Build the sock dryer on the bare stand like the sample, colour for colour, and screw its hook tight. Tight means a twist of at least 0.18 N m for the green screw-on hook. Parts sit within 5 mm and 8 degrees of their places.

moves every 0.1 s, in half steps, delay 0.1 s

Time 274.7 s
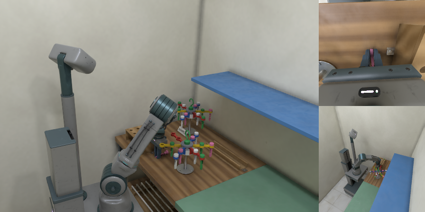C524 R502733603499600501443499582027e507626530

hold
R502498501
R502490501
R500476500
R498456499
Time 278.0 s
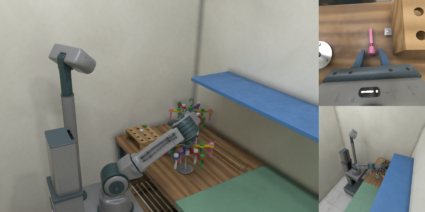C524 R515731612452581465442500582038e533657549

hold
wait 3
R503488503
R508472507
R511446514498504493500e486482504
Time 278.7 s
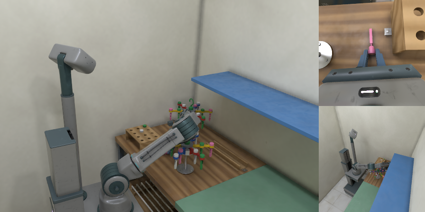C524 R515730613452581465442501582021e532657550

R509424519499506483500e471462506
R499404523498510472500e452440508
R491394522497512461500e434426509
R490392520497516455500e425422507
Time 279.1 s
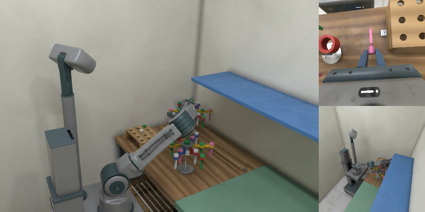C524 R517716616459585466446507584021e527650551

R487390515498518451500e420424503
R488390507499520448500e414426493
R489390497502522444500e409426483
R489396480506526437500e398422465
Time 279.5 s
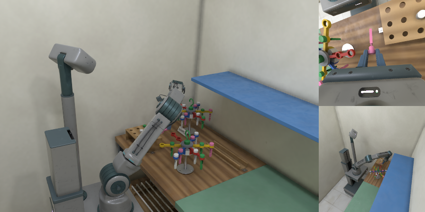C524 R515694619486594468462525589021e511635551

R491404462510528434500
R489422438513528431500
R491442420516526434500
R493464412516522440500
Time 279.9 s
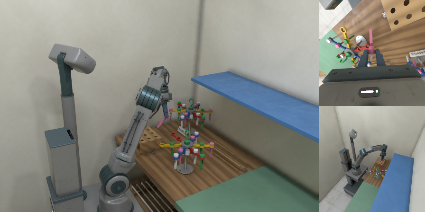C524 R513675613524593473493529595021e488619541

R495482413516520448500
R495490413517518451500
R492490403519518449500e298514437
R487492404520514454500e320532439
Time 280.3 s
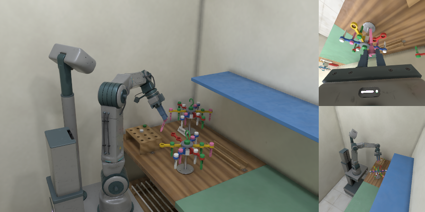C524 R512671595554581477517516597021e451611526

R485508418516508467500e368536447
R487524440508506481500e420528461
R489530467e472510477
R495526488e498500491
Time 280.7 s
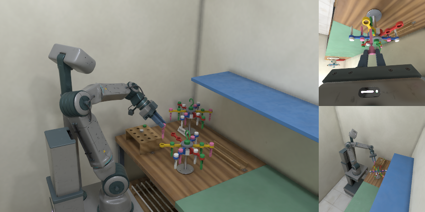C524 R509672578572567481526500597021e422617515

R498516499500500500500e505498497
R500506500
hold
hold
